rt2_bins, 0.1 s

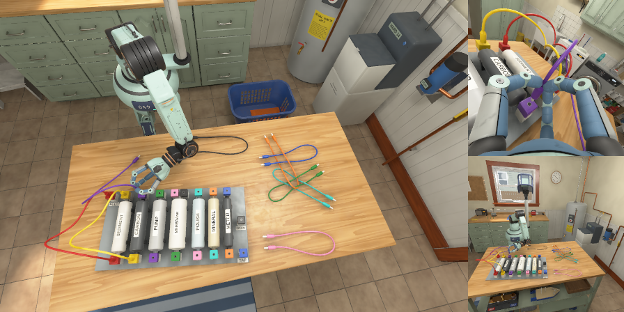R 572 -25 126, 53 -84 -11, -85 -53 -6, 3, tips 0 -15 134, 1 3 132, -8 8 131. Base. Camera 884 261 937, -42 12 -90, 18 98 4

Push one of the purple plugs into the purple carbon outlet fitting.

0 128 128 125 128 128 128 255 128 128 128 128 128 128 128 128 128 128 128 128
